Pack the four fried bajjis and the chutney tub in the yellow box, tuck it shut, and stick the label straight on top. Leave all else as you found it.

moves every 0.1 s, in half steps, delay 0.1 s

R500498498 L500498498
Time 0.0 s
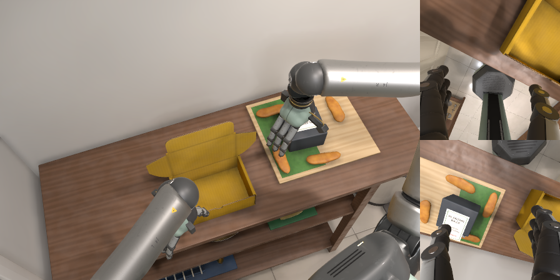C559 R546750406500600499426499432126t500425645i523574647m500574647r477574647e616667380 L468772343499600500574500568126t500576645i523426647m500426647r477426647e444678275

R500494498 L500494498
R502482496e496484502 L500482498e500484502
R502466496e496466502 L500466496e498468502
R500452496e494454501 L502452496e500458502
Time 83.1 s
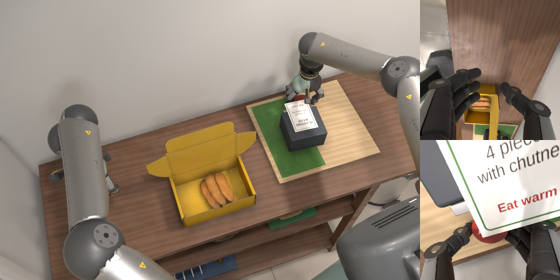C559 R563796465500600500400500501049t500466645i523530647m500533647r477530647e604696407 L417745368508600503466499594031t500525645i523477646m500477646r477477646e446665298

Rt500506498i500498499m500495499r500498499
Rt500509498i500497499m500494499r500496499
hold
Rt500508499i500497500m500492499r500496500
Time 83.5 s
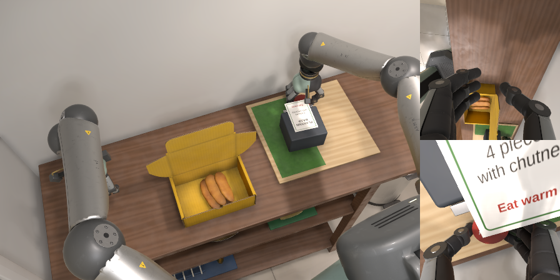C559 R563796465500600500400500501047t500468644i523528646m500533647r477528646e604696407 L417745368508600503466499594031t500525645i523477646m500477646r477477646e446665298

Ri500497500m500491499
Ri500497500m500490499
Rt500507499i500496500m500489499r500498500
R502490498m500489498
R506474501
R509454507
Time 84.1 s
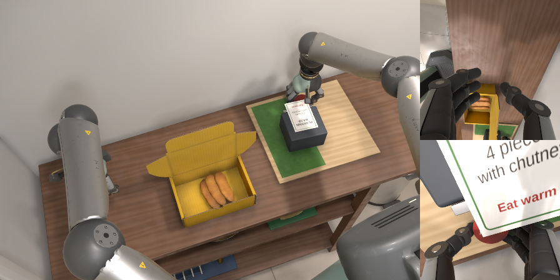C559 R563796465500600500400500501045t500469645i523526646m500532647r477524646e604695407 L417745368508600503466499594031t500525645i523477646m500477646r477477646e446665298

R511438509t500507499i500499500m500492499
R506418501500498500500t500506499m500493499r500501500
R499398490500496498500t500505499
R486410459500484498500
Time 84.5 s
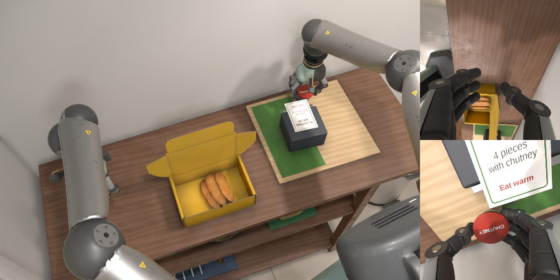C559 R564783467500600500400500501045t500469645i523526646m500533647r477524646e605688406 L417745368508600503466499594031t500525645i523477646m500477646r477477646e446665297

R466450415500466500500t500504499e538466495
R455484384500452500500m500491498
R450494370500446500500t500505499
R448496368498446500500t500506499m500490498
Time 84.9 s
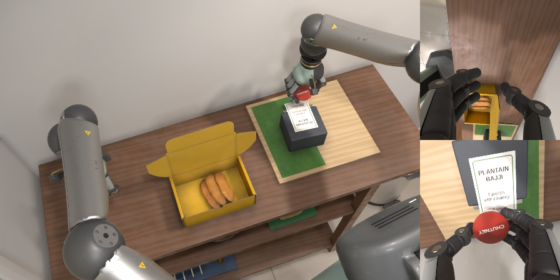C559 R558771451500600501402500478046t500469645i523526646m500532647r477525646e614680404 L417745368508600503466499594031t500525645i523477646m500477646r477477646e446665297

R446500366498446500500t500507499i500498499r500499500
R444500364500446500500e478484496
R444498364500444500500e463482495
R440498371498444500500e445486495
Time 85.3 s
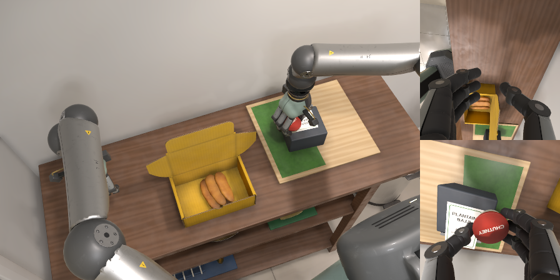C559 R546771422500600501419501441045t500469645i523526646m500532647r477524646e615676403 L417745368508600503466499594031t500525645i523477646m500477646r477477646e446665298

R427502378498444500500e421490493
R410504392498442500500e398492487
R390506412498442500500e379496477
R379506431498444500500
